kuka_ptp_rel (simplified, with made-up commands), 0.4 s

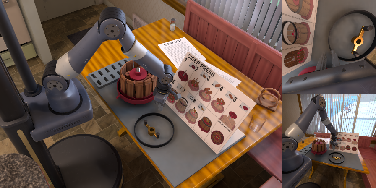R joints 26 51 86 0 44 27, 485 -204 835, 0 1 -100, -80 -60 0, 19. Torso joints 513. Base. Camera -15 -916 1862, 32 60 -73, 88 -48 0

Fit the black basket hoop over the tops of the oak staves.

PTP_REL {A1 0.50, A2 3.57, A3 -0.52, A4 0.01, A5 -3.05, A6 -0.52}
